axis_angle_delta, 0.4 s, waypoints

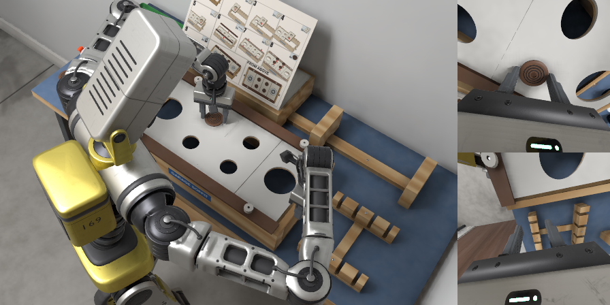R 414 -253 1032, 0 0 -100, 93 37 0, 45. L 410 165 965, 0 0 -100, -68 74 0, 56. Base. Camera -150 -693 2208, 34 47 -81, 84 -55 3

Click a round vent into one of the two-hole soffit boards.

right position: 0.0 0.0 0.0
left position: -0.1 0.0 -1.4; gripper: 4.2
base: 0.0 0.0 0.0
